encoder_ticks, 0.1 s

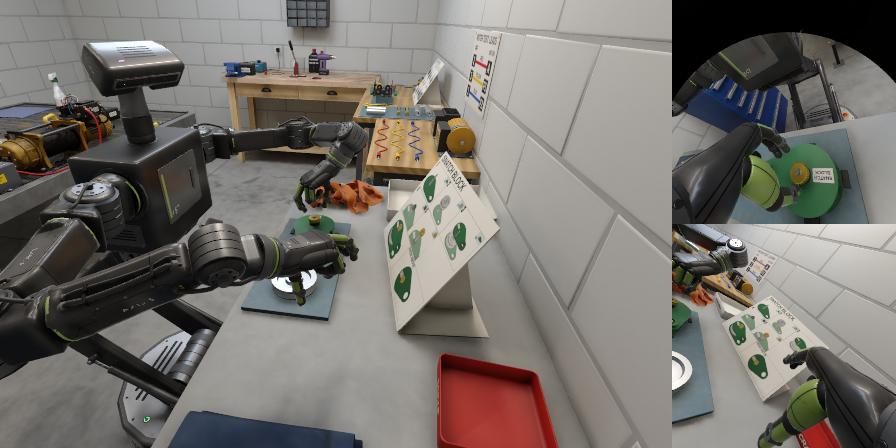R joints 82 75 -66 101 116 -47 -28, 521 -278 183, 32 32 -89, 62 65 45, 96, tips 15 -12 123, 24 105 124, 6 106 125, -10 40 66, -22 39 60. L joints 90 32 -77 83 127 -107 -91, 416 127 110, 0 0 -100, 88 47 0, 46, tips 15 -16 124, 24 -77 125, 6 -77 125, -10 -40 66, -21 -39 60. Torso joints 277. Base. Camera 608 -769 575, -12 86 -50, 99 15 2
2978,2897,1301,3192,3367,1515,1733,96,15,-12,123,24,105,124,6,106,125,-10,40,66,-22,39,60,3072,2417,1174,2998,3489,828,1015,46,15,-16,124,24,-77,125,6,-77,125,-10,-40,66,-21,-39,60,277,0,0,2048

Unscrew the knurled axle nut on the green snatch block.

2983,2896,1303,3190,3365,1509,1738,96,15,-12,123,24,105,124,6,106,125,-10,40,66,-21,39,60,3122,2391,1088,2975,3519,812,900,46,15,-16,124,24,-77,125,6,-78,125,-10,-40,66,-21,-39,60,272,0,0,2048
